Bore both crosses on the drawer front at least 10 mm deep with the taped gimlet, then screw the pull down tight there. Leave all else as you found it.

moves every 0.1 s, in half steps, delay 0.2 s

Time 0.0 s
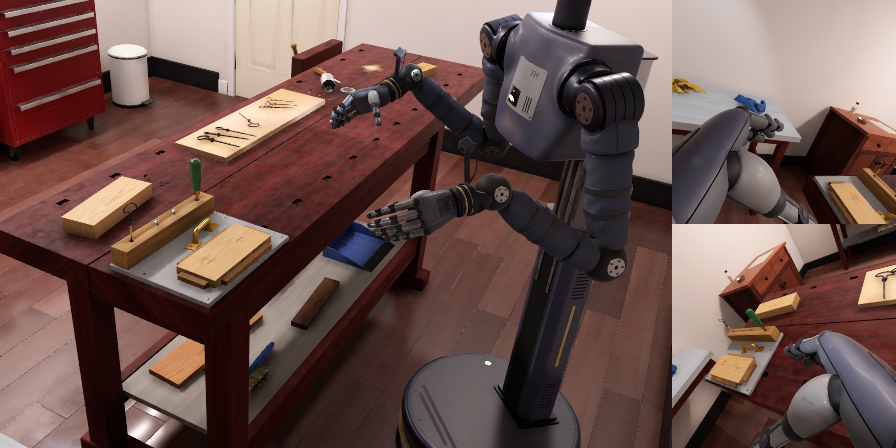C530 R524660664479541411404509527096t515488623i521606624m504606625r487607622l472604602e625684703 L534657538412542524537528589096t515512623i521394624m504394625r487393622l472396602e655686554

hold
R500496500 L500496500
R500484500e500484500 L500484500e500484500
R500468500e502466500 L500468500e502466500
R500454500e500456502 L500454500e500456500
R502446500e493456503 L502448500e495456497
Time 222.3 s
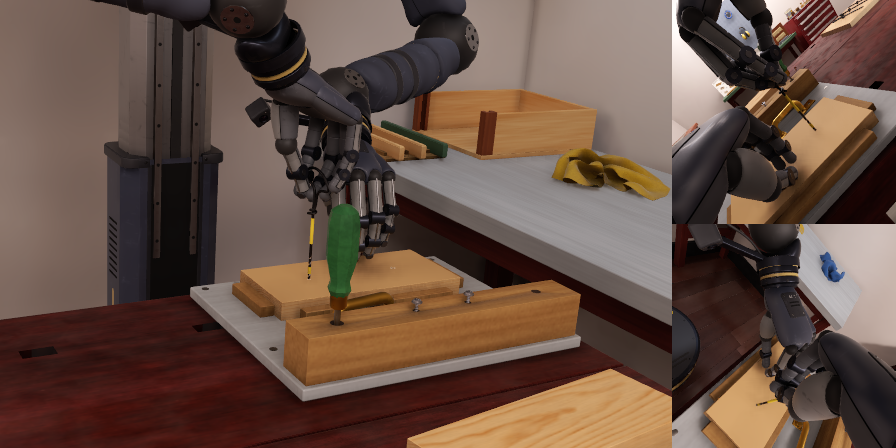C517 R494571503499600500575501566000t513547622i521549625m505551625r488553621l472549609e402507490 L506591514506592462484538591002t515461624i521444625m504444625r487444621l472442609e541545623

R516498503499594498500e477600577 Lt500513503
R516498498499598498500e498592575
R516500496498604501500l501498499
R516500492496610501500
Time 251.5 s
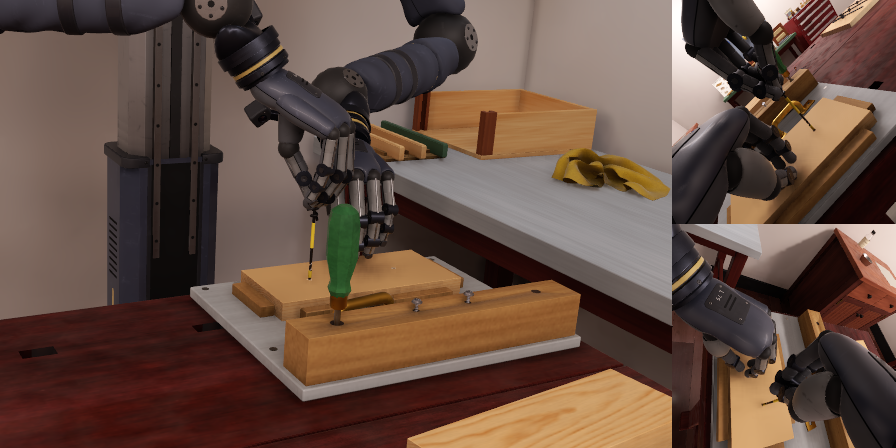C517 R497573504500600504599500487000t512548621i521546623m504551625r488547620l473549609e393526506 L506591514507592462485538591001t514461624i521444625m504444625r487444621l472442609e541545623

R518494479495616504500
R513496476495614504500t508531481
R506494481497576503500t506522488i498491495m500495496r500503500l498505501
R500494487497526503500t504497499i501510501m500509499r498514502l497515501
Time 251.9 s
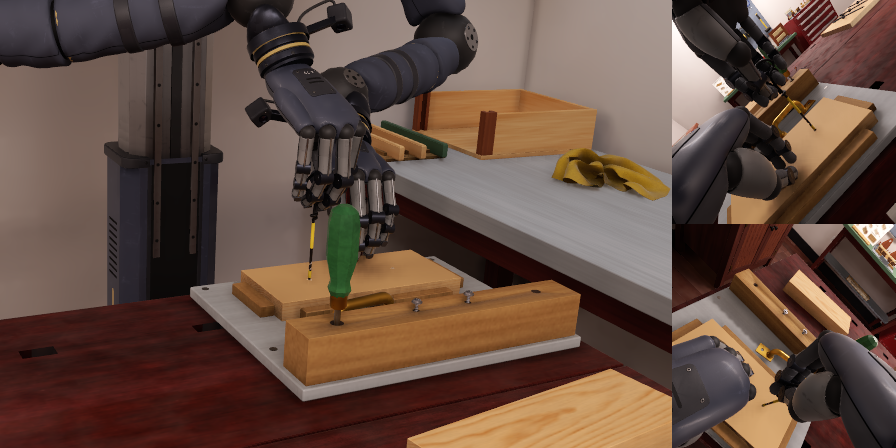C517 R501573503501600504560502420000t512548621i521546623m504551625r488546620l473549609e406540521 L506591514507592462484538591001t515461624i521444625m504444625r487444621l472442609e541545623

R497490491497496503500t503475503i501527503m500519501r498527503l498525501e503494486
R495484491499488503500t504471504i502526503m500521501r498526502l500520500e494490479
R497476499501476502500t503476503i501519501r501514499 Lt499515503
R499468504501464502500t501489501r502505499l502507498
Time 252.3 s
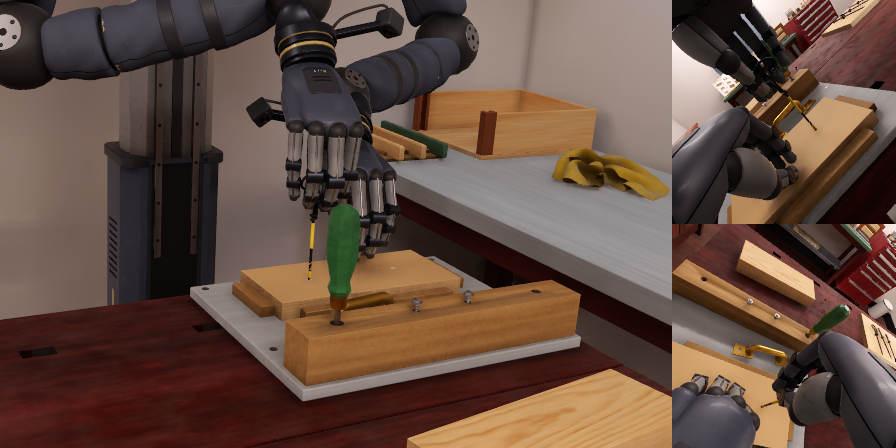C517 R502572501502600501533501406002t513541622i520556624m504560624r486560622l470563611e413543525 L506591514506592462484538591001t516461624i521444625m504444625r487444621l472442609e541545623

R499458504500458500500t500497500 Lt500515502
R495454504500454500500t500506500i500497500m500497500r500497500l501499499
R491468503500434500500i500495500m500494500r500495500l501495500
R489488506500408500500i500495500 Lt499515503
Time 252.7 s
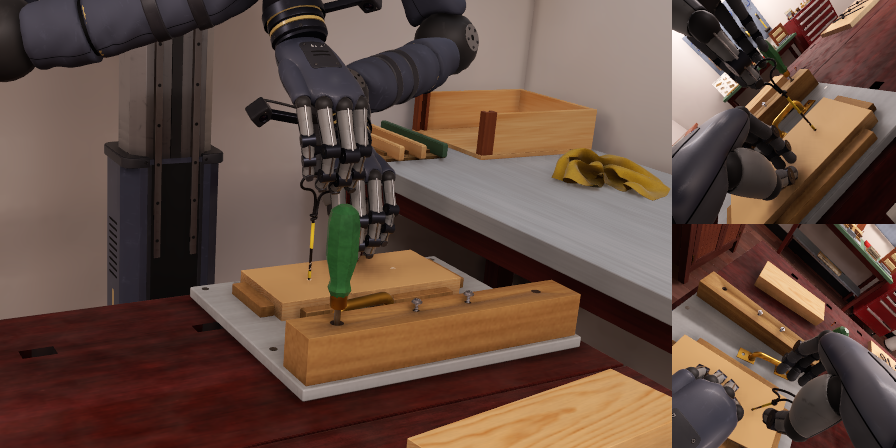C517 R501565502501600502554501416042t515518625i521575625m504575626r488575622l472577609e409540520 L506591514506592462484538591001t515461624i521444625m504444625r487444621l472442609e541545623

R486500507500392500500t500508498i500496499m500498499
R482502504501388497500t500501500i500498500m500499500r500499500l500499500
R485502499501392497500
R486500497501396497500e494424436
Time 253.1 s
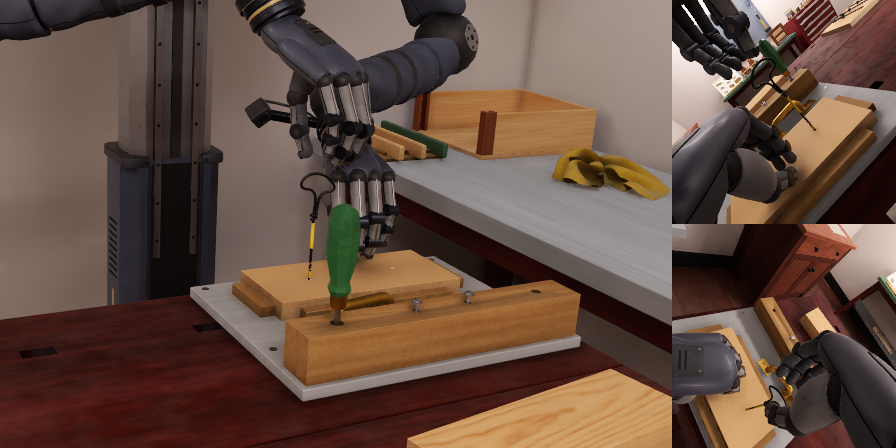C517 R499561503499600501593501464029t515525624i521569625m504569625r488570622l473572609e398530509 L506591514507592462484538591002t515461623i521444625m504444625r487444621l472442609e541545623

R487502494502398499500e517420436
R487502488500400500500e539444454 Lt500514504
R489502487500398500500e558472473
R491502488502394499500e579484482
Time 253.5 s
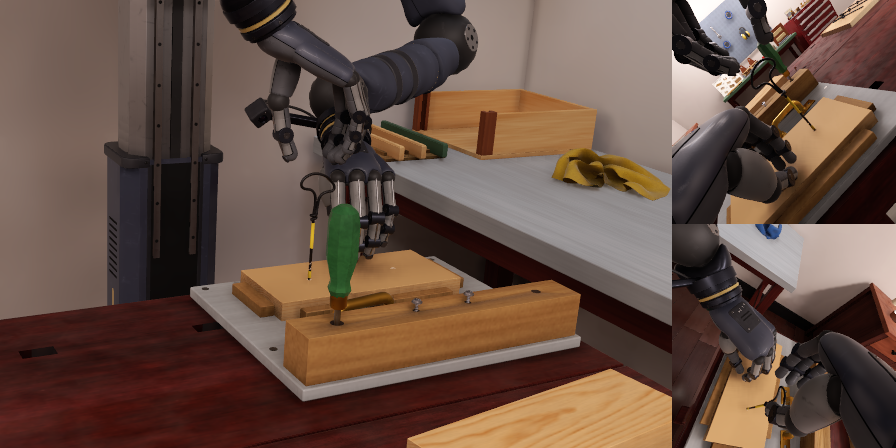C517 R495561503500600500591500541029t515525625i521569625m504569626r488570622l473572609e396515496 L506591514507592462484538591002t515461623i521444625m504444625r487444621l472442609e541545623

R495500485500390500500e593480486 Lt500514503
R496502482501388502500e603476490
R500502481499388503500e607472495
R502502482499388503500e605468502
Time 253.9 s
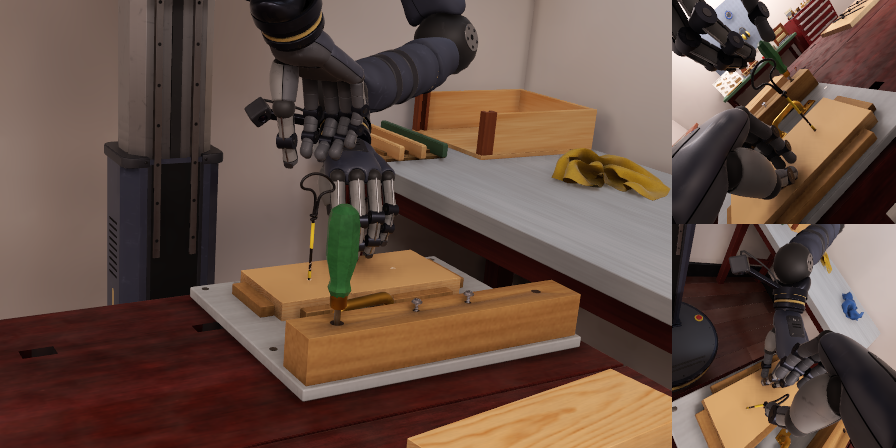C517 R493561501501600500536500593029t515525625i521569625m504569626r488570622l473572609e411509491 L506591514507592462484538591001t515461624i521444625m504444625r487444621l472442609e541545623

R503500486499408503500e584466503
R503500490499452503500e546478503
R500502494499486503500e515492501
Lt499515502
